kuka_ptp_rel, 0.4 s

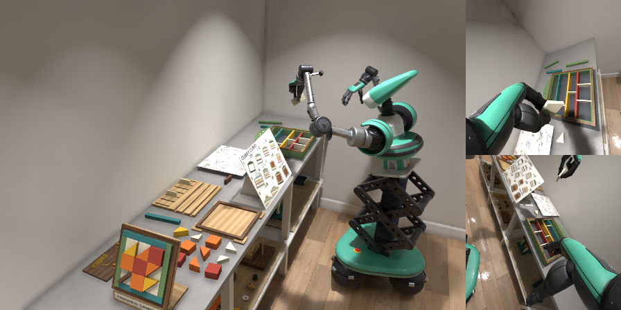R joints 86 55 -18 125 106 -107 18, 365 -178 307, -1 0 -100, 61 79 -1, 96, tips 15 -12 123, 21 106 124, 4 106 125, -13 107 122, -28 104 102. L joints 118 45 -49 80 90 -104 1, 543 227 402, 3 2 -100, -80 61 -1, 3, tips 15 -37 124, 23 -55 126, 6 -55 125, -10 -42 58, -22 -41 53. Torso joints 159. Base. Camera -577 2156 1089, 58 -69 -43, -77 -64 0

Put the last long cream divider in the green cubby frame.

R: PTP_REL {A1 -0.02, A2 0.05, A3 0.08, A4 0.06, A5 0.07, A6 0.00, A7 0.03}
L: PTP_REL {A1 -8.13, A2 -3.00, A3 -2.01, A4 4.77, A5 -5.46, A6 11.72, A7 -6.66}
L: GRIP(0.0)
L: SET_thumb({thumb_x 1.6, thumb_y -1.6, thumb_z 0.0})
